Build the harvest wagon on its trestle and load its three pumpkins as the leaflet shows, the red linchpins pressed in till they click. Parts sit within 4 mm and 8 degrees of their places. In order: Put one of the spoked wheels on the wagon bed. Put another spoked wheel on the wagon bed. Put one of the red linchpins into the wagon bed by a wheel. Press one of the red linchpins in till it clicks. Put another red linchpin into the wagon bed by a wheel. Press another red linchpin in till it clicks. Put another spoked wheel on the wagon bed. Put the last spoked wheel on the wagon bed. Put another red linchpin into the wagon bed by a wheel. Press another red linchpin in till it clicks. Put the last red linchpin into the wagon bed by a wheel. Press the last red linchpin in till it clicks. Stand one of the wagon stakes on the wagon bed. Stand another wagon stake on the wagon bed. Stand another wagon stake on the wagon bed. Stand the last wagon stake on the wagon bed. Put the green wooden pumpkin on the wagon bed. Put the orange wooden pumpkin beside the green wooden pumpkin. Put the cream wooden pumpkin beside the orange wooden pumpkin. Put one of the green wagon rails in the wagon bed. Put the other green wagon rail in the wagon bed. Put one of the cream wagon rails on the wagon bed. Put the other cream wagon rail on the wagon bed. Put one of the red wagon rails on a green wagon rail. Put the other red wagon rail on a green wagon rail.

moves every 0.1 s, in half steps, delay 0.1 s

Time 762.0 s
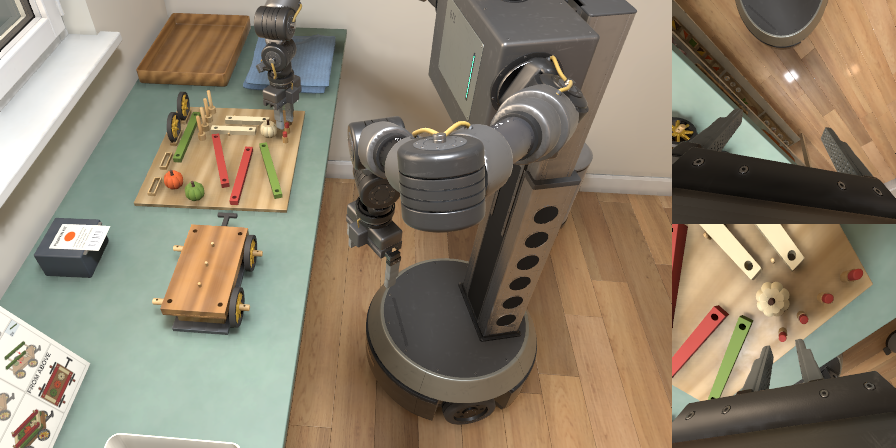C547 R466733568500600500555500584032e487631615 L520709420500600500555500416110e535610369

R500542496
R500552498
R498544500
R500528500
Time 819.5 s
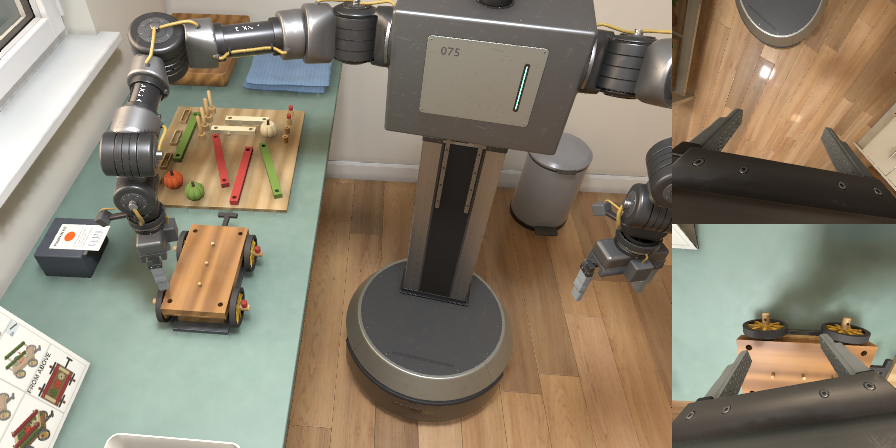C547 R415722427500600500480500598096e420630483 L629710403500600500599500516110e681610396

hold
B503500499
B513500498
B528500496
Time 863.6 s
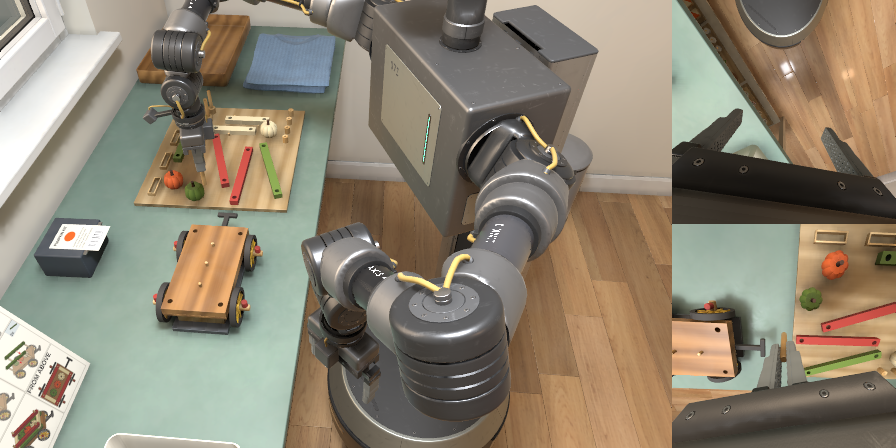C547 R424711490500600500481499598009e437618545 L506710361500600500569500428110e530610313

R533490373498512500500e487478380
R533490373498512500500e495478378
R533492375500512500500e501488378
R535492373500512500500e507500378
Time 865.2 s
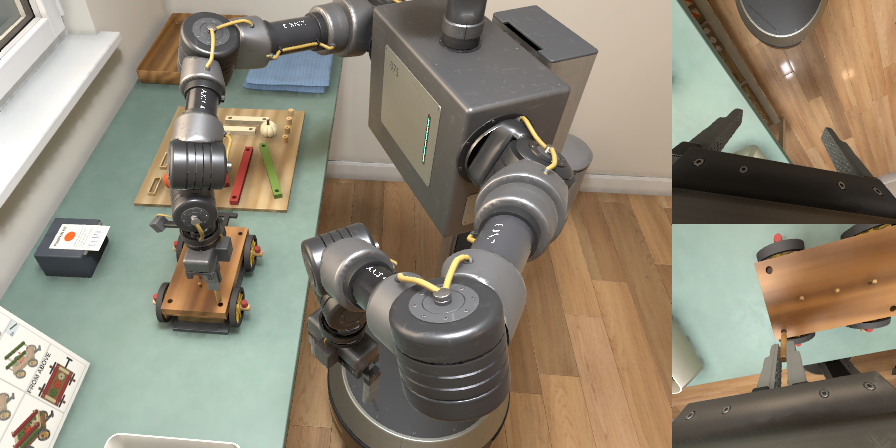C547 R444713410500600500507500600009e447622467 L506710361500600500569500428110e530611313

hold
hold
hold
R500498502
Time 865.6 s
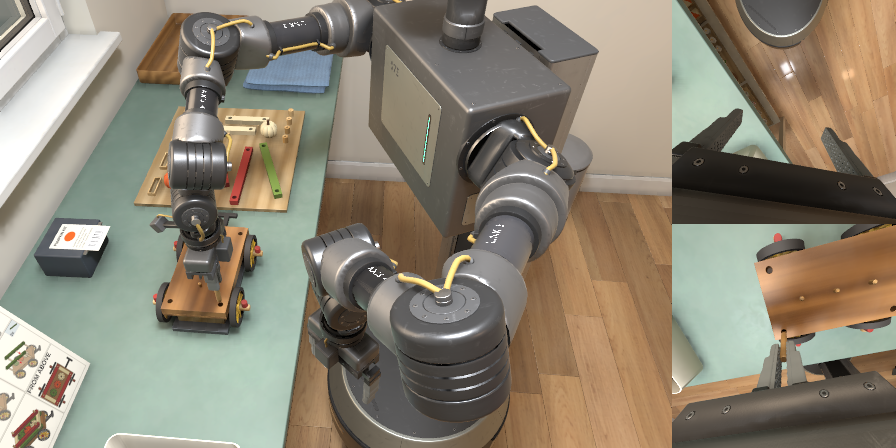C547 R445713410500600500507500600009e447622467 L506710361500600500569500428110e530611313

hold
hold
hold
R500510500
R502520500498502500500
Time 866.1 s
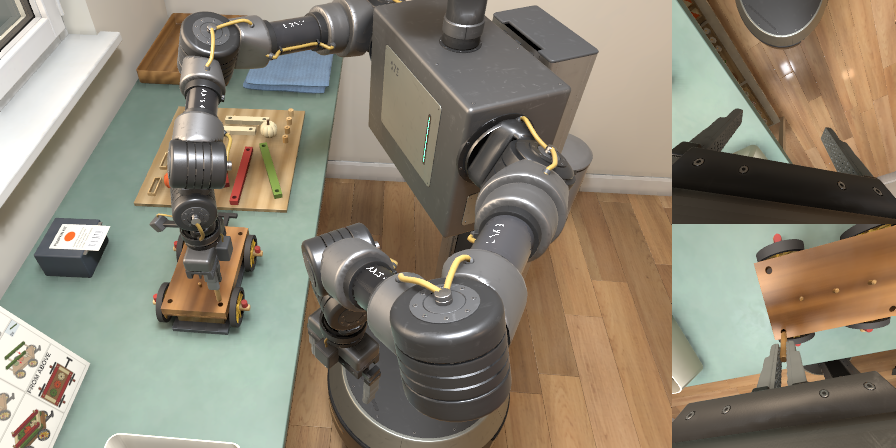C547 R445713410500600500507500600009e447622467 L506710361500600500569500428110e530611313

R502526500
R500522500
hold
hold
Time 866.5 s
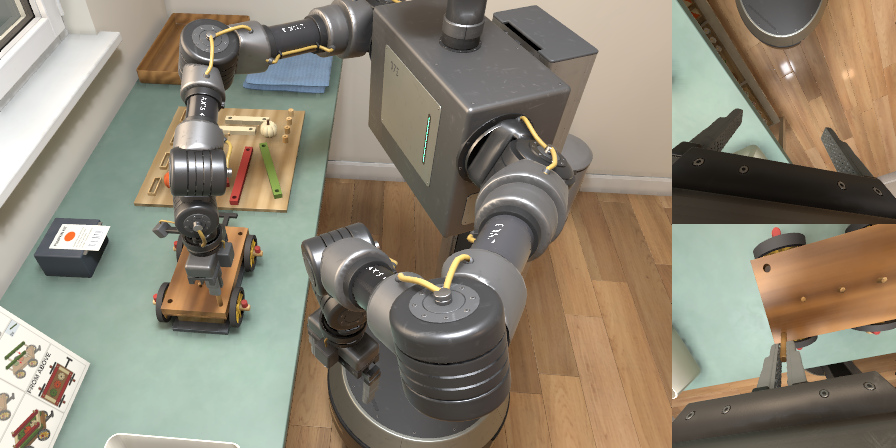C547 R445718410500600500508500600009e447625467 L506710361500600500569500428110e530611313

hold
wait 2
R500510502
R500520502
R500516500
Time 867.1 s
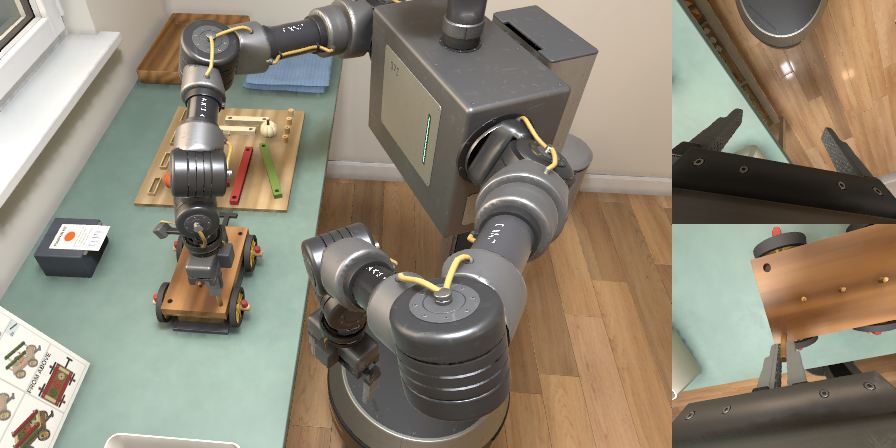C547 R445719410500600499508501600009e447626467 L506710361500600500569500428110e530611313

R500506500
hold
hold
R500500500500500500517
hold
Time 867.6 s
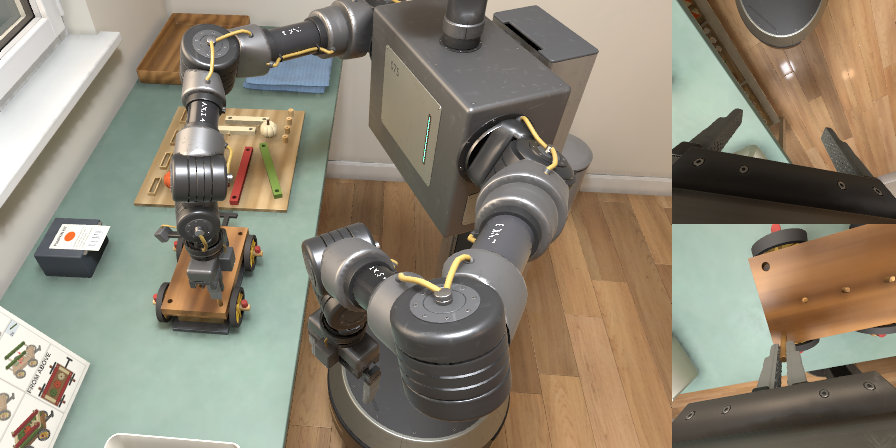C547 R445721410500600499508501600009e447627467 L506710361500600500569500428110e530611313

hold
hold
hold
hold
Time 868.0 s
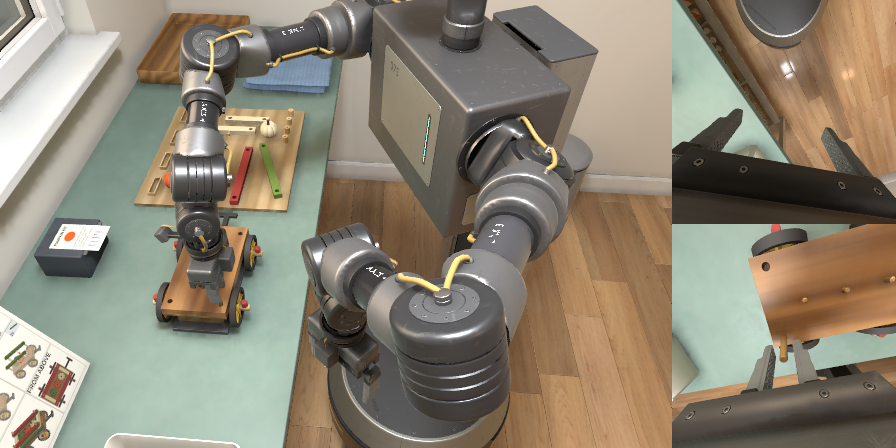C547 R445721410500600499508501600026e447627467 L506710361500600500569500428110e530611313

hold
hold
hold
hold
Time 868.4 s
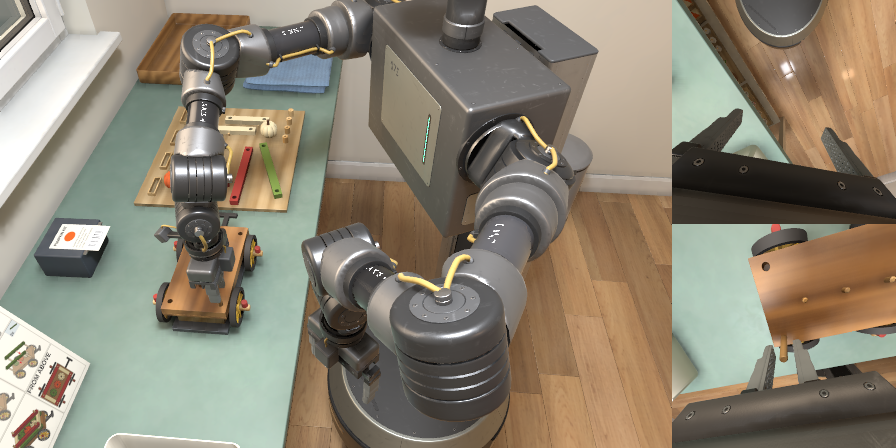C547 R445721410500600499508501600026e447627467 L506710361500600500569500428110e530611313

hold
R500476502
R500454504
R498448516500502500500
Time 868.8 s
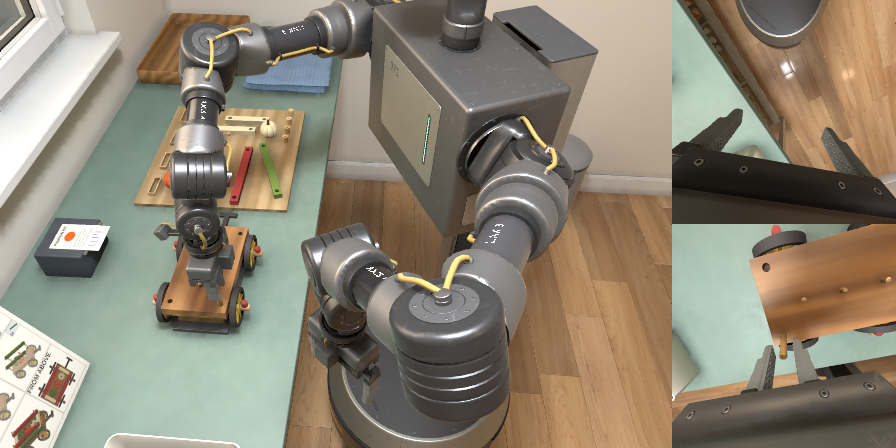C547 R444718410500600499508501600026e447626467 L506710361500600500569500428110e530611313

R493456536
R482468568500506500500
R473478599500508500504e460474593
R469488623500510500500e461464611
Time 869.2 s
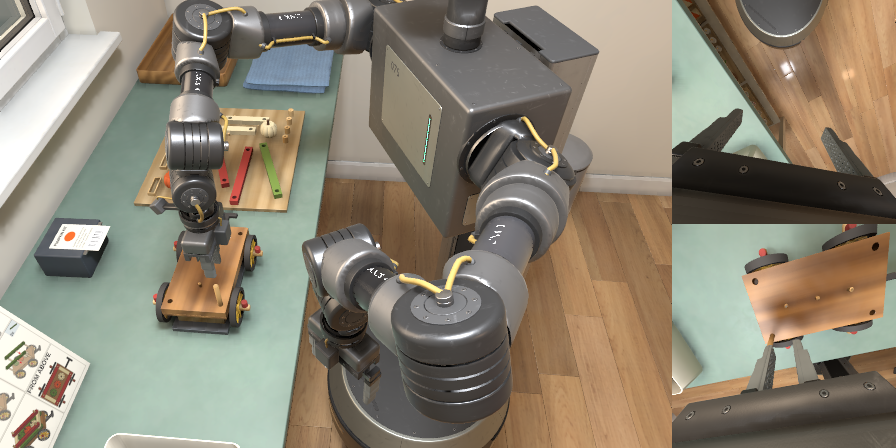C547 R442709420499600499511501599026e443620475 L506710360500600500569500428110e530611313

R471492629500510498500e469464613
R471496629502512498500
R471498627502512498500
R471502629502510500500
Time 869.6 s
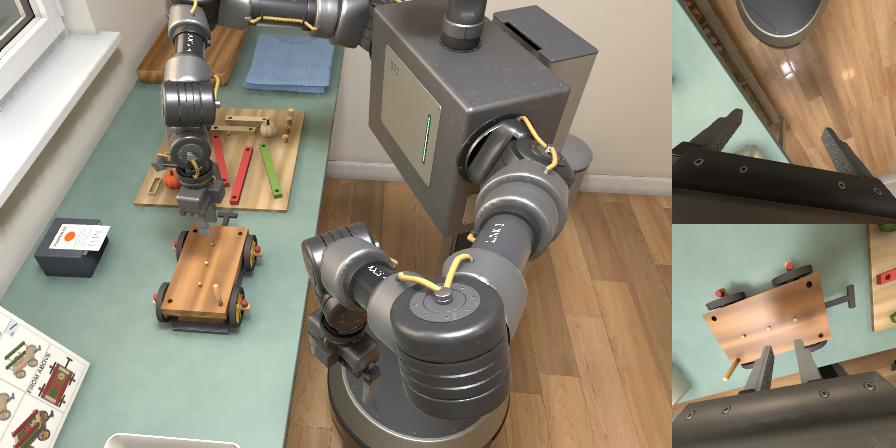C547 R436708446500600500518501598030e436614499 L506710361500600500569500428110e530611313

R469502631500510500500
R469502629500512500500e503496624
R469502629500512500500e513494620
R471504629502510498500
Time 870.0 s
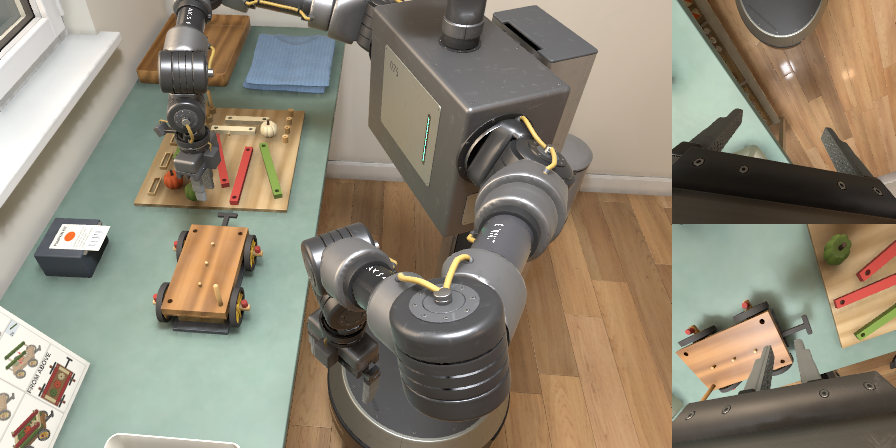C547 R430708472500600499526501597030e435614525 L506710361500600500569500428110e530611313

R471504629502510498500
R469504627502510500500
R469506629500512500500
R469506629500512500500
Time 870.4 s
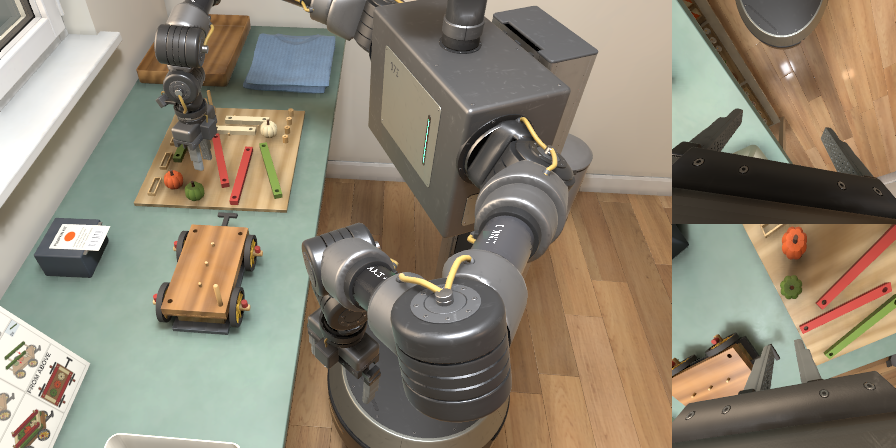C547 R424709499500600500533500594030e440615549 L506710361500600500569500428110e530611313

R471508629500510500500
R469508627502510502500
R469508627502512500500
R469508627502512500500
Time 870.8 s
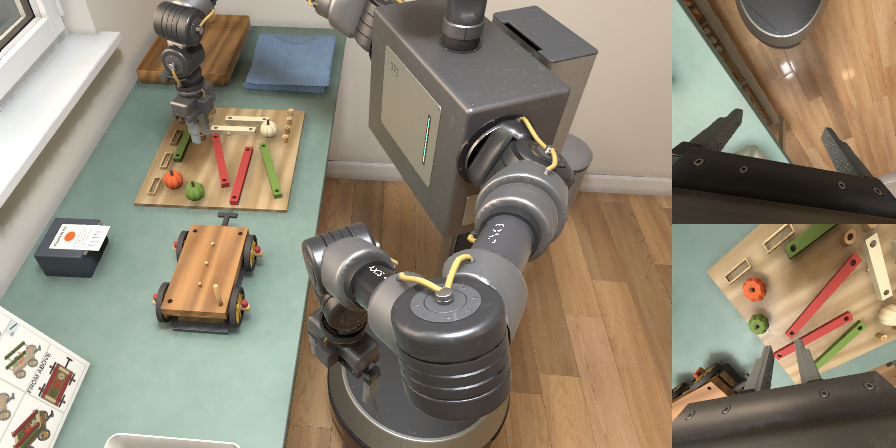C547 R418711526500600500540500592030e449619570 L506710361500600500569500428110e530611313

R469510627500510500500e545514559
R471512627502510502500e539512547
R471514627502512502500e533516539
R471518627502512500500e525518529
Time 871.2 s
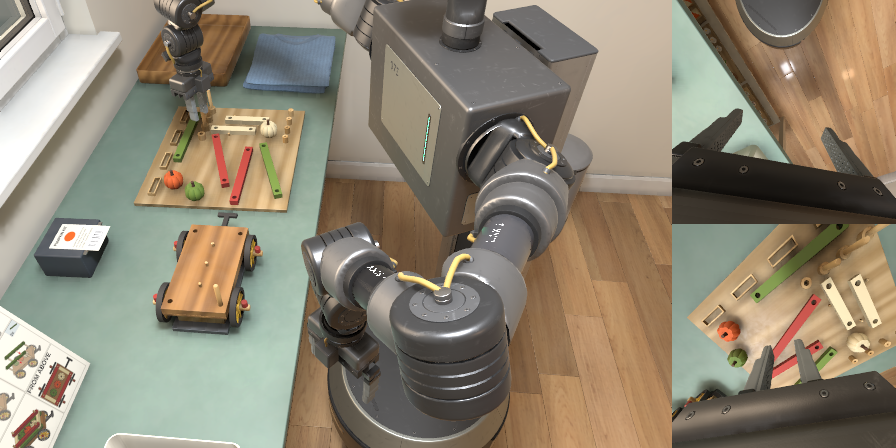C547 R412713552500600500547500588030e458622582 L506710361500600500569500428110e530610313

R469520625502510500500e516512516
R471528615502508500500e506518508
R474532597502508502500e498528502
R484538564e496530500
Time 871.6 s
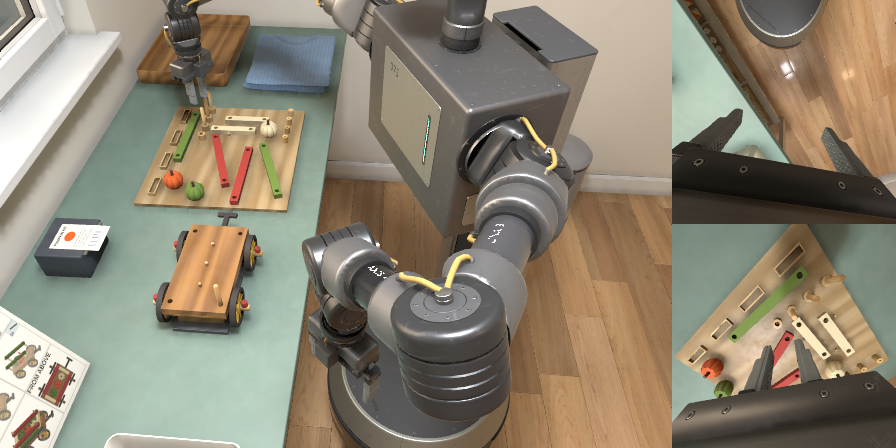C547 R406718577501600500553500585030e462626586 L506709361500600500569500428110e530611313

R491538528
R496524506
R498508500500502500500
hold
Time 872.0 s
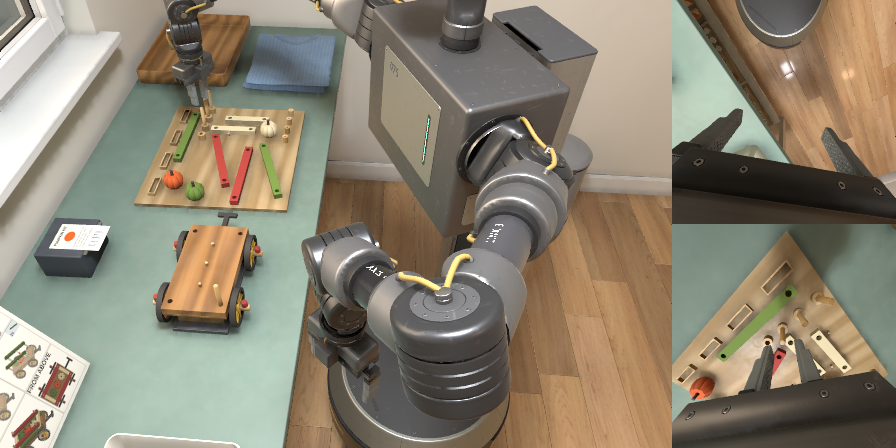C547 R405724583500600500555500584030e461631585 L506710361500600500569500428110e530611313

hold
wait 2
R500500498
hold
R500500498
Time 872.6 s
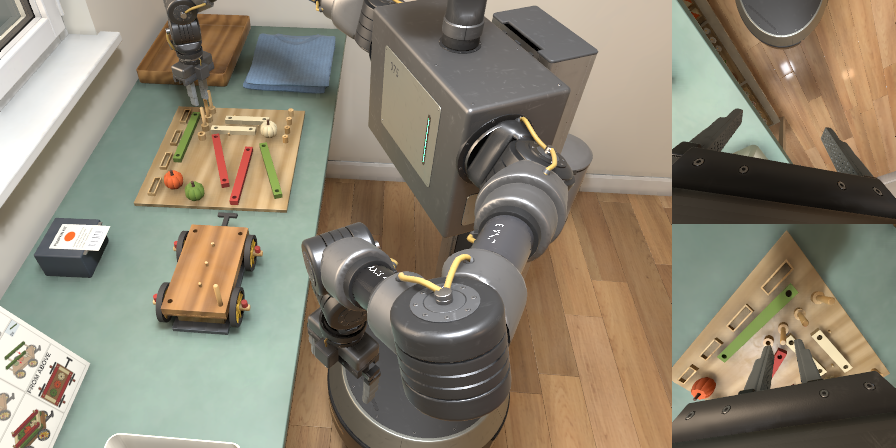C547 R405724583500600500555500583030e461631585 L506710361500600500569500428110e530611313

R500500498
hold
hold
hold
R500514500
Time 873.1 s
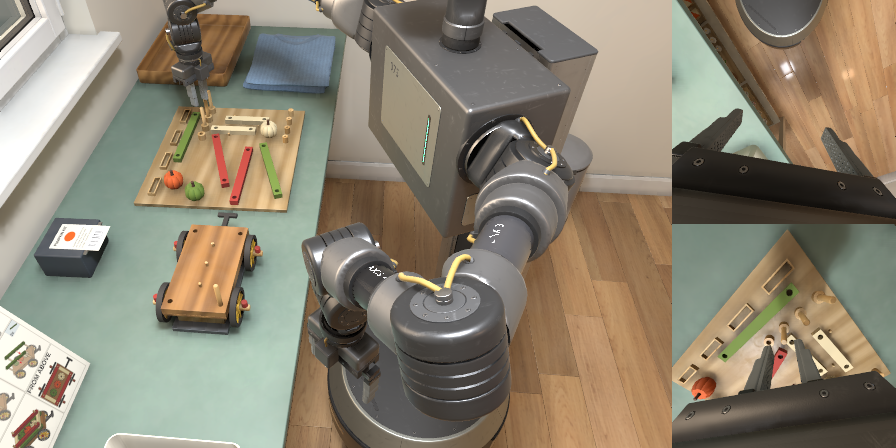C547 R404724582500600500555500583030e461631585 L506710361500600500569500428110e530611313

R500528502
R500538502e496528498
R500540500500500502500e498526500
R502536500
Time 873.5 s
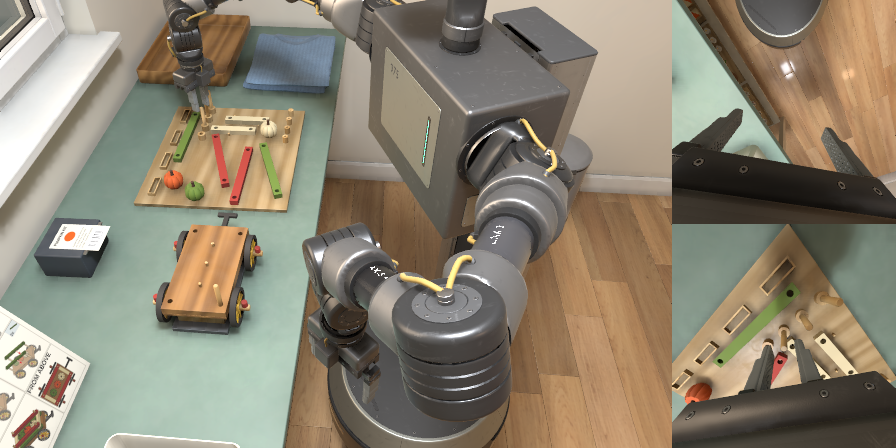C547 R404730582500600500555500583030e460634584 L506710361500600500569500428110e530611313

R500528500
R502520500
hold
hold
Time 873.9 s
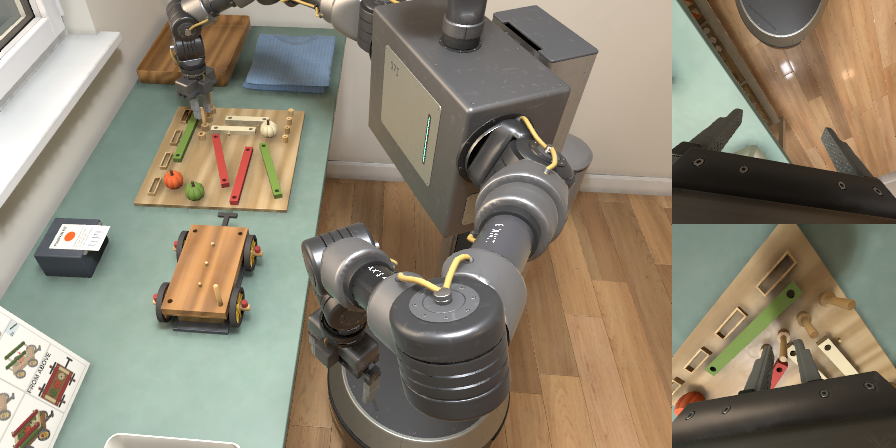C547 R405736583500600500555500583030e459637584 L506710361500600500569500428110e530611313

R500498500500500500470
hold
hold
R500500500
hold
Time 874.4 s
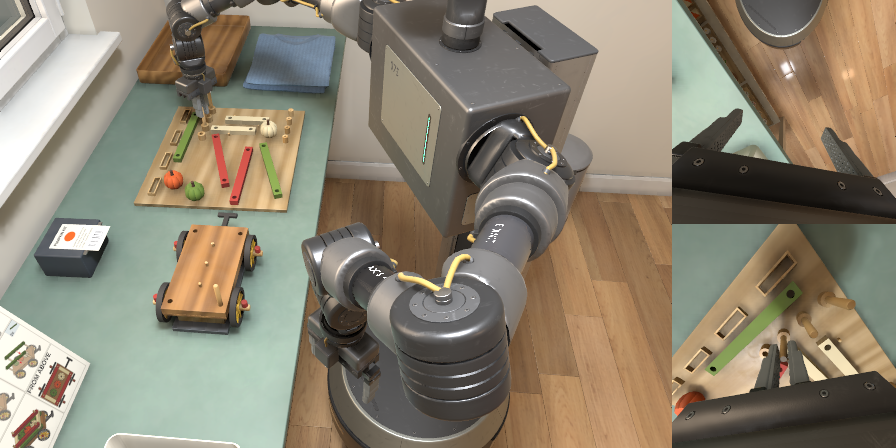C547 R405735583500600500555500583009e459637584 L506710361500600500569500428110e530611313

hold
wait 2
R500476500
R500452494
R503436470
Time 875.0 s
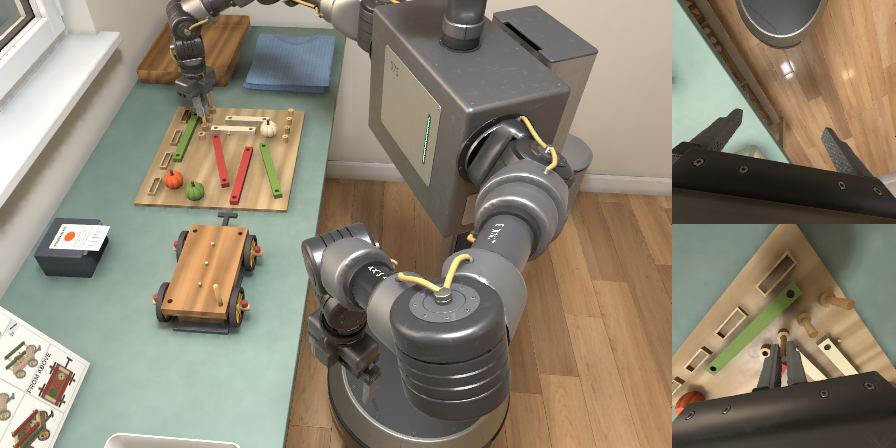C547 R405734583500600500555500583009e459636584 L506710361500600500569500428110e530611313

R506438438
R508446404
R511456382
R511466370
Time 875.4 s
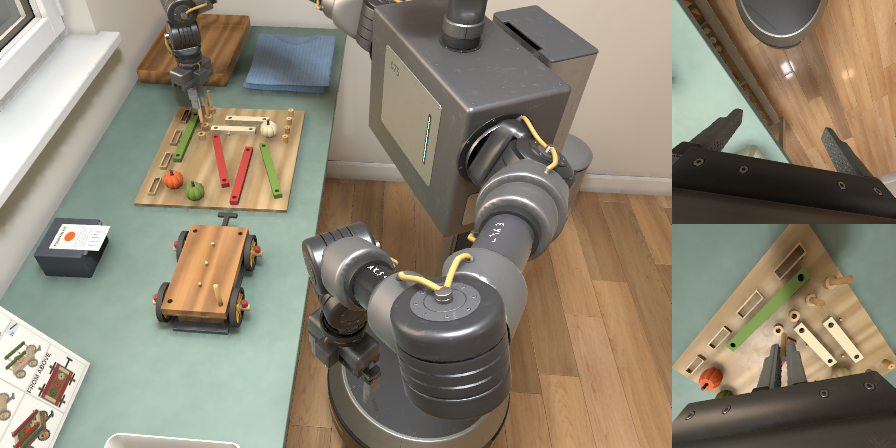C547 R405722571499600500555500583009e461631585 L506710361500600500569500428110e530611313

R511472366e465482461
R513478366e457468447
R511480368e455468441
R513482366e452478431
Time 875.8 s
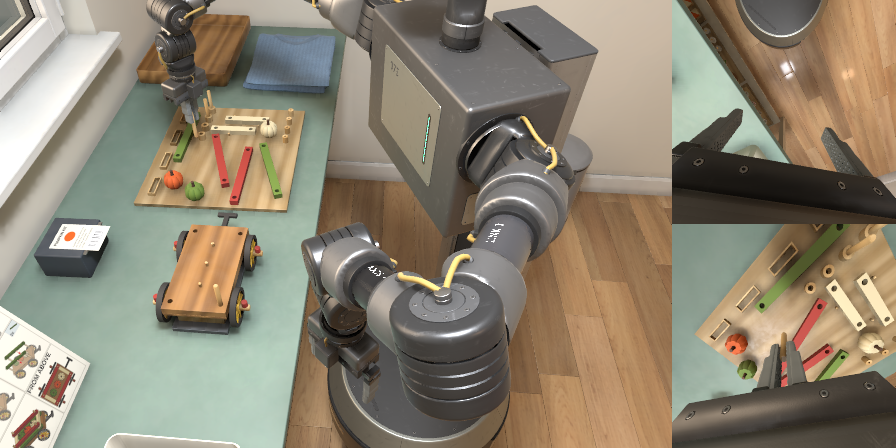C547 R408716545499600500555500583009e454627578 L506710361500600500569500428110e530611313

R513484366e452484425
R513486364e452474413
R511488368e454472403
R511488366e458478401
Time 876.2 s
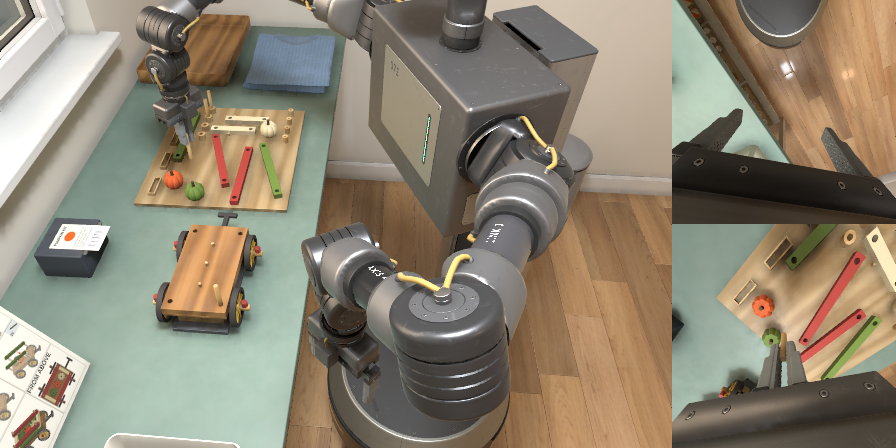C547 R410712517500600500555500583009e444622562 L506710361500600500569500428110e530611313

R513488366e463488395
R513488366e469494395
R511490366e475494389
R511490366e481494383
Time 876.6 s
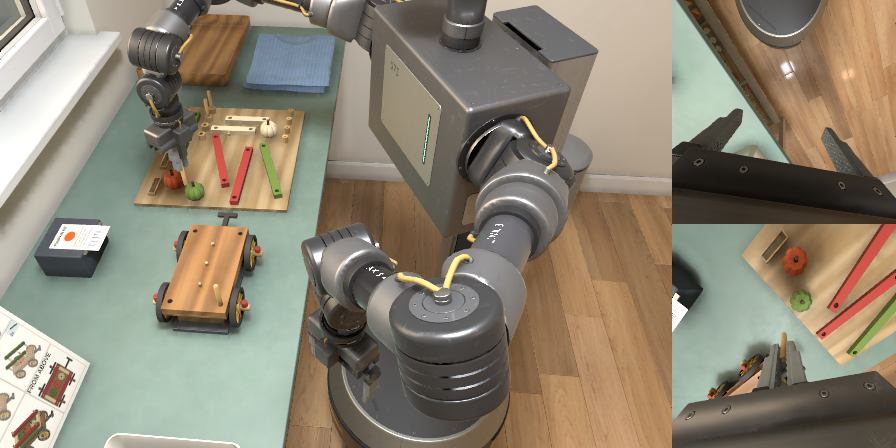C547 R412710490500600500555500583009e436618541 L506710361500600500569500428110e530611313

R513490364e489484376
R513492366500502500500e499482374
R511492366e507490374
R511494366e513504376
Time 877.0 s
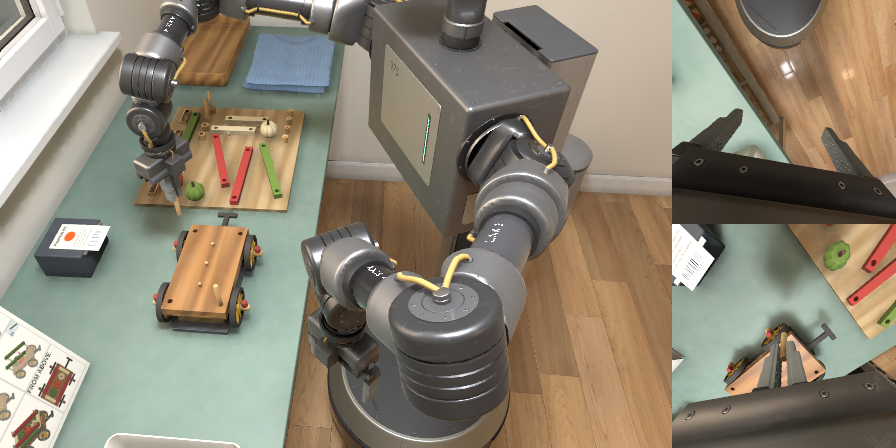C547 R415708462500600501556500583009e434616515 L506710361500600500569500428110e530610313

R511496368e521510376
R511500368e531514373
R513504368e543516369
R513508378e551522373
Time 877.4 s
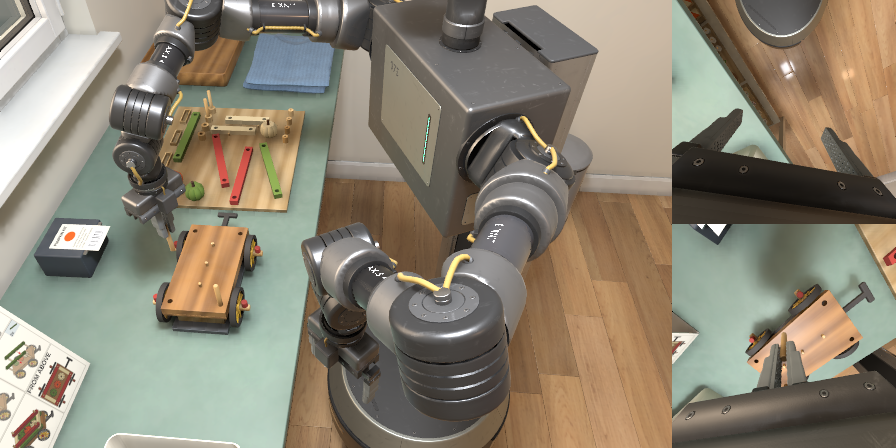C547 R417707435500600501556499583009e438618488 L506710361500600500569500428110e530611313

R511514394e555528387
R506524430
R501530466
R498522490
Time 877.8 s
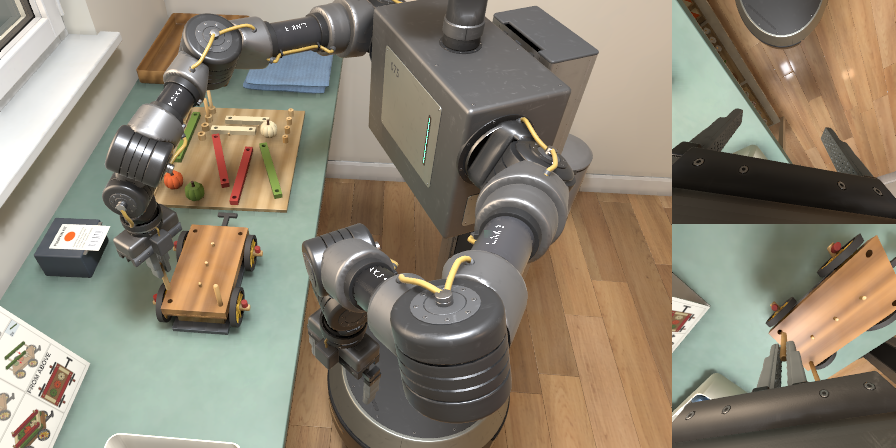C547 R419710413500600501556499583009e448623465 L506710360500600500569500428110e530611313

hold
hold
hold
hold
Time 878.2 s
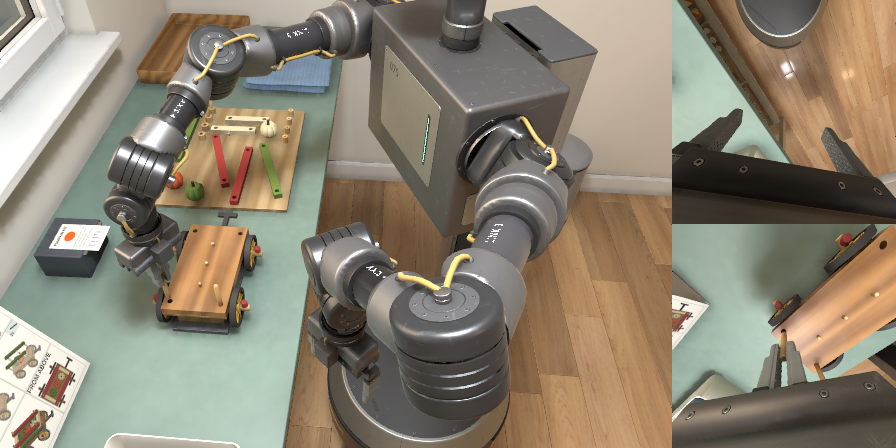C547 R419713412500600500556500583009e449626463 L506710361500600500569500428110e530611313

R500510502
R500520502
R500524502
R500520500
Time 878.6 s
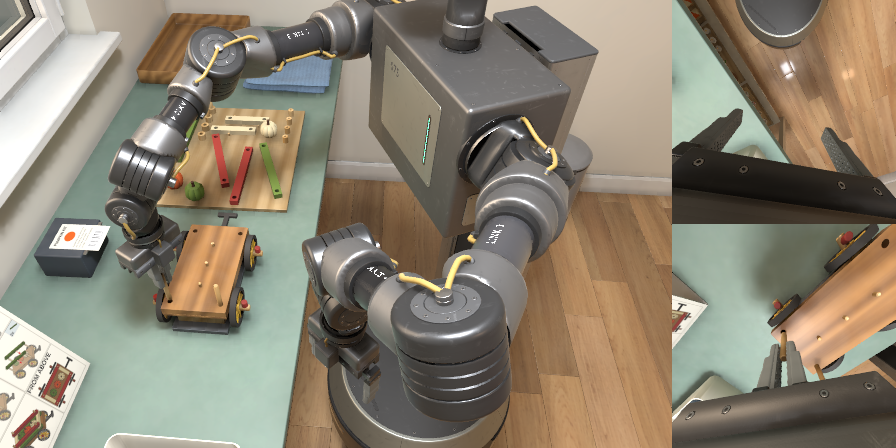C547 R419715412500600500556500583009e449627463 L506710361500600500569500428110e530611313

R500512500
R500506500500502500500
R500500500
hold
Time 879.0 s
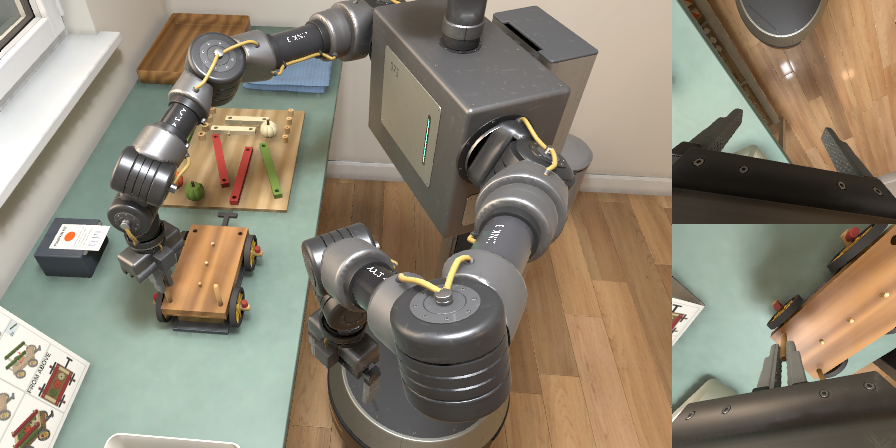C547 R419718412500600500556500583009e449629463 L506710361500600500569500428110e530611313

hold
hold
R500510500
R500518500
R502516502
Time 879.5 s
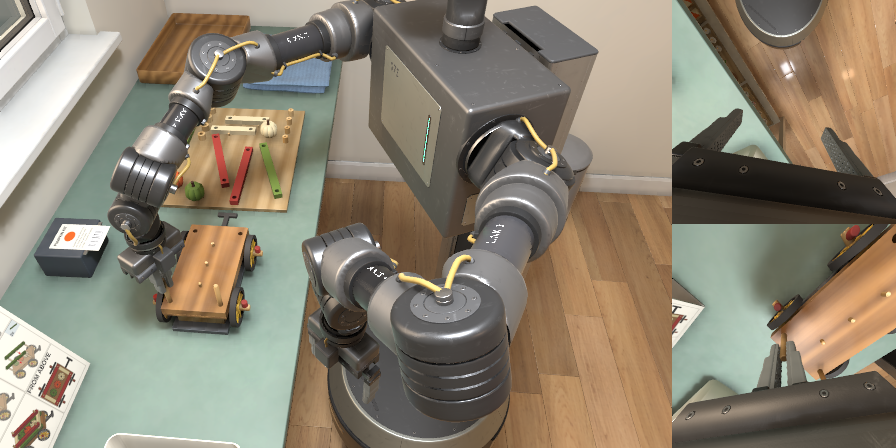C547 R419719412500600500557500582009e449629463 L506710361500600500569500428110e530611313

hold
hold
R500500500
hold
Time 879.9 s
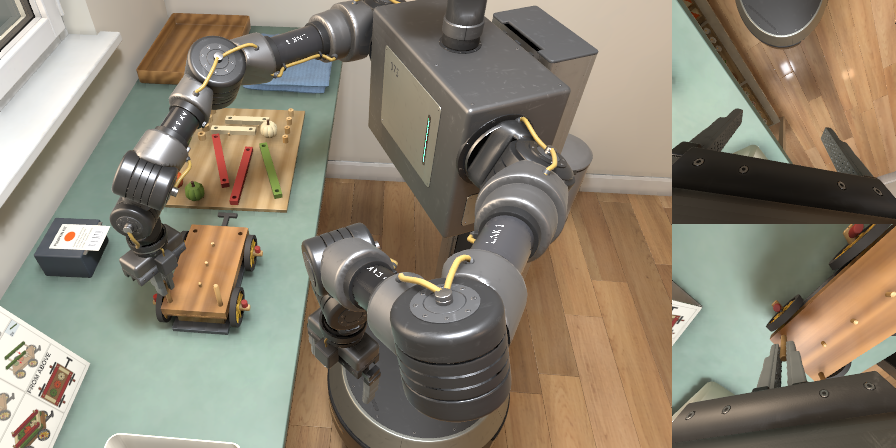C547 R419720412499600500557500582009e449631463 L506710361500600500569500428110e530611313

R500500500500498500517
hold
hold
hold
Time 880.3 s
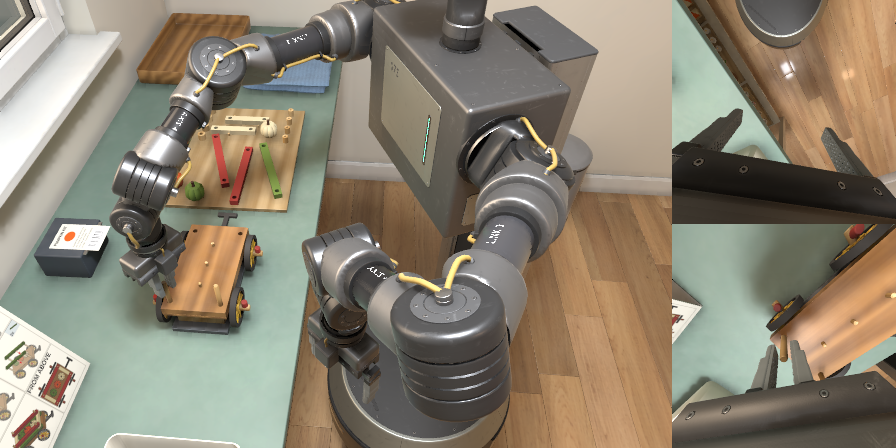C547 R419720412500600500556500583025e449631463 L506710361500600500569500428110e530611313

hold
hold
R500488500
R500466500
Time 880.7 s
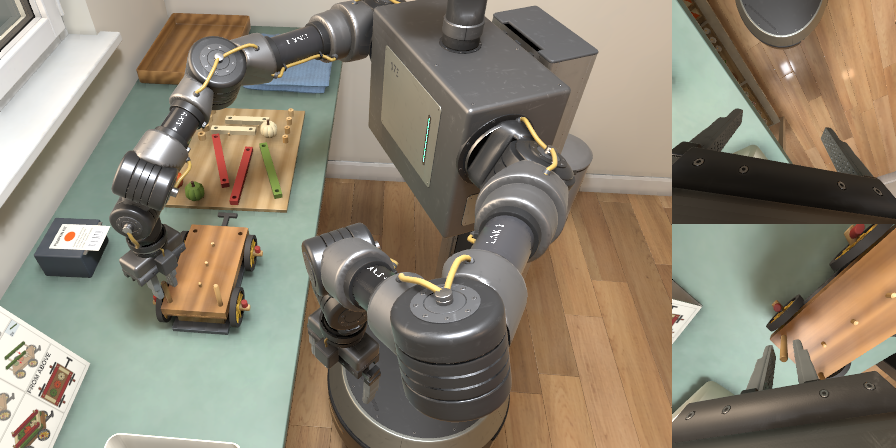C547 R419720412500600500556500583026e449631463 L506710361500600500569500428110e530611313

R500450508
R497450520500498500500
R493460548500494500500
R486470580500486500500
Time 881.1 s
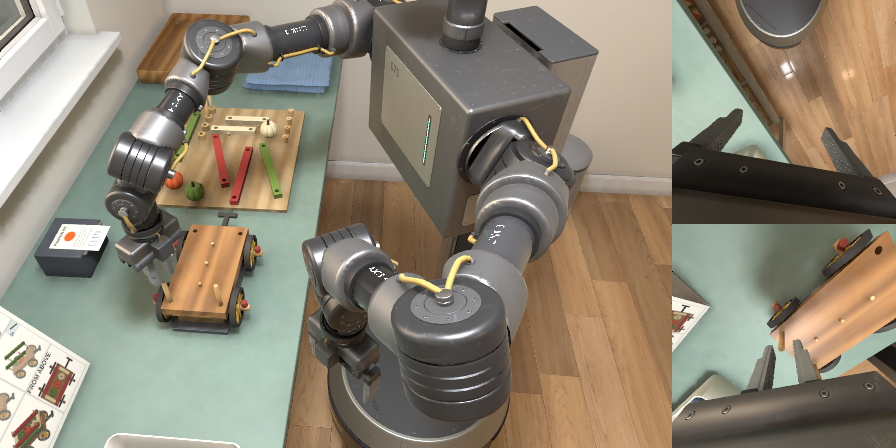C547 R418711414499600500555500583026e448625466 L506710361500600500569500428110e530611313

R481480608500482500500
R479486620500480498500e457466619
R481490624500480498500e465472619
R481492626500480498500e473474619
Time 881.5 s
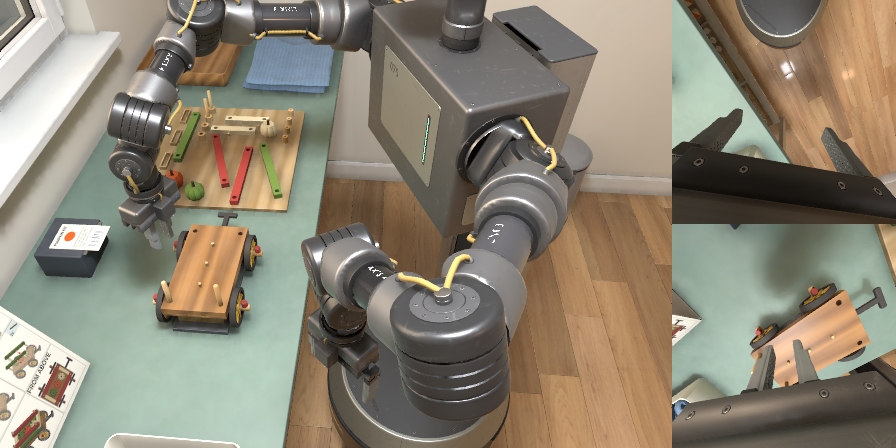C547 R415707436499600500544501590026e439617487 L506710361500600500569500428110e530611313

R481496624500480500500
R481496626500480500500
R481498628500478498500
R479498628502478498500
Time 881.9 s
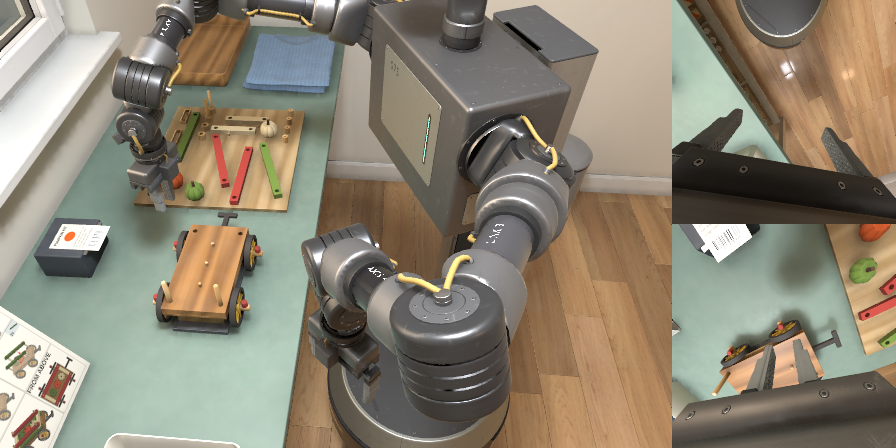C547 R411706462499600499531501595026e434613511 L506710361500600500569500428110e530611313

R481500620502480500500
R483500612500482500500e514488588
R486500596500484500500e514492572
R488500574500488500500e513496554
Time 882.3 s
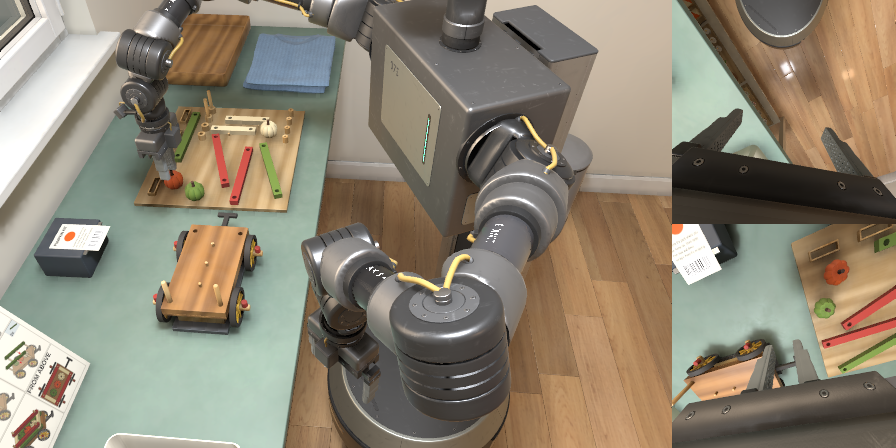C547 R407707486500600499517501599026e436611532 L506710361500600500569500428110e530611313

R493500548500492500500
hold
R498500504
R500500498
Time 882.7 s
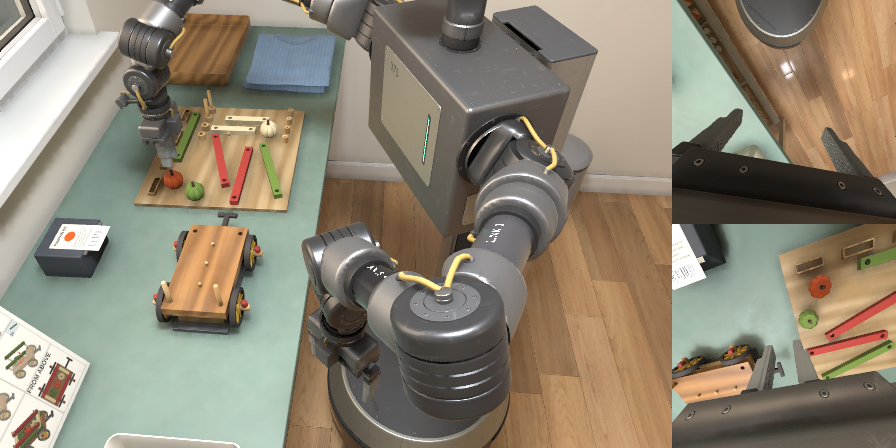C547 R406707495500600499512501599026e438611541 L506710361500600500569500428110e530611313

hold
B500500499
B500500489
B500500473
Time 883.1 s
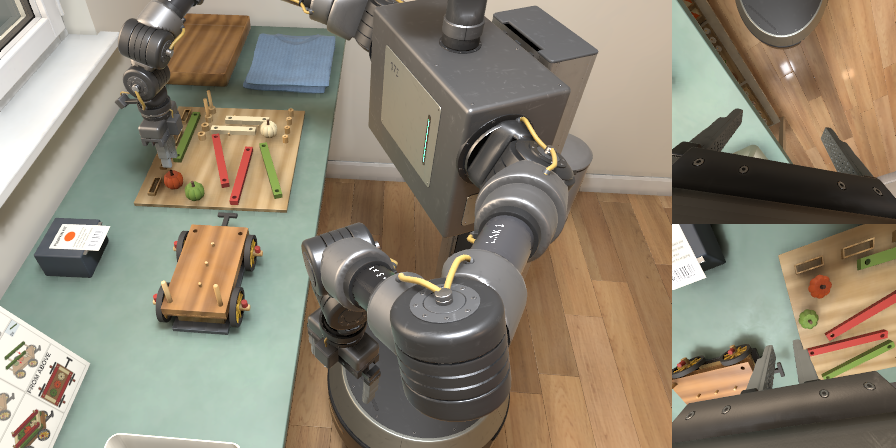C547 R406707495500600499512501599026e438611541 L506710361500600500569500428110e530611313

R500500504 B500500461
L498498504 B500500464
B500500479
hold
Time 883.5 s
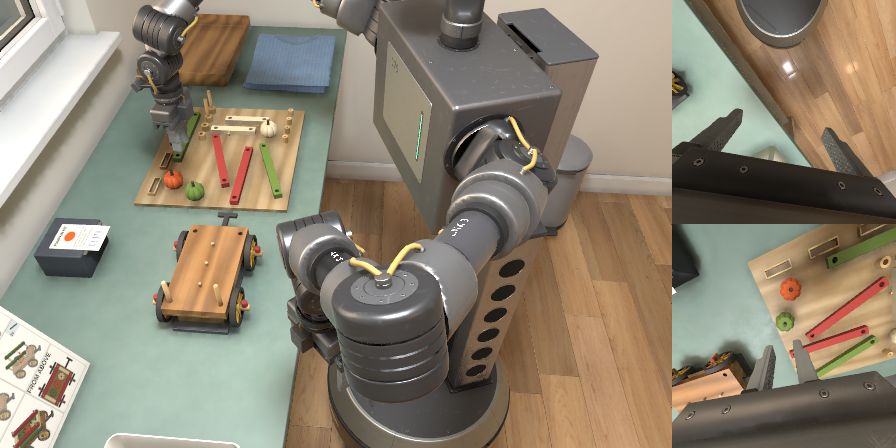C547 R410707511500600499522501598026e446611552 L496709367500600500562500422110e517611317

R502498492502500500500 L504502494
R500498492
hold
hold
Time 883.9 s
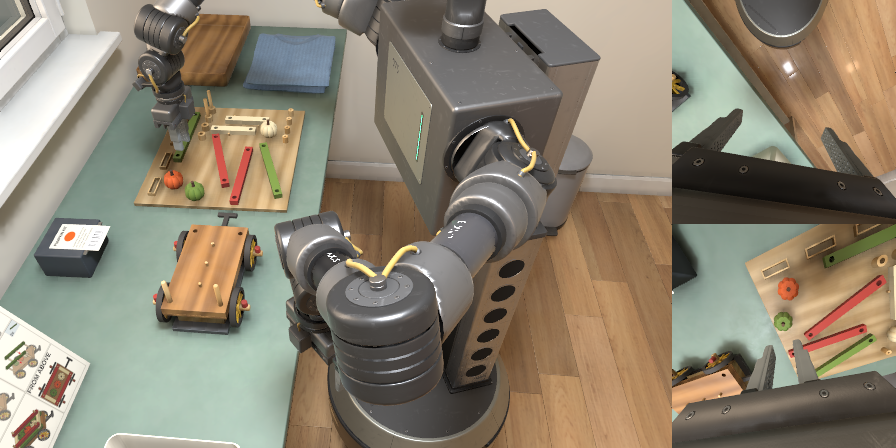C547 R410706510500600500522500598026e446611553 L496710367500600500562500421110e515611318

hold
hold
R502498498
L500500498
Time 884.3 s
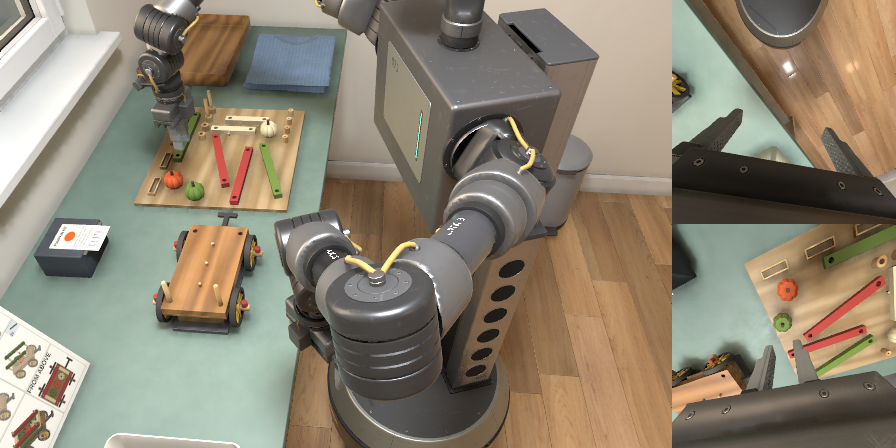C547 R410707510500600500522500598026e446611553 L496710367500600500562500421110e515611318

hold
R500502510500502500504
R497504534500504500500e507518530
R496506564500508500500e515526552
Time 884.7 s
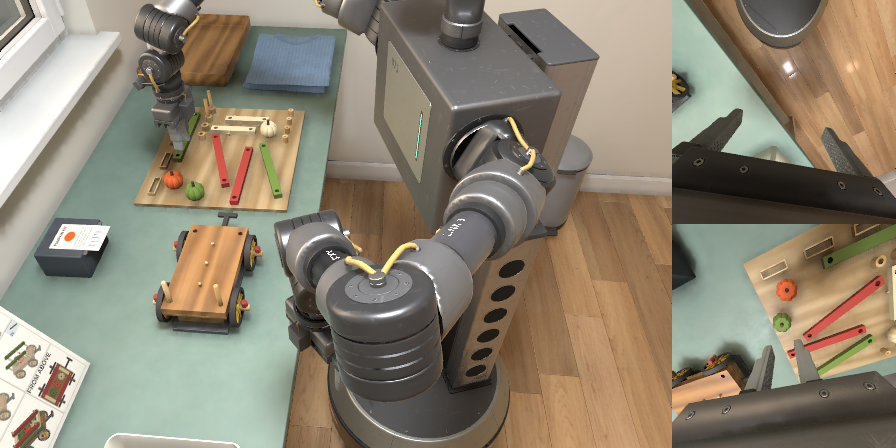C547 R410707511500600500523500597030e446611553 L496710367500600500562500421110e515611318

R494508596500512500500e526518569
R493512618500514500500
R493514628500516500500
R493514628500516500500
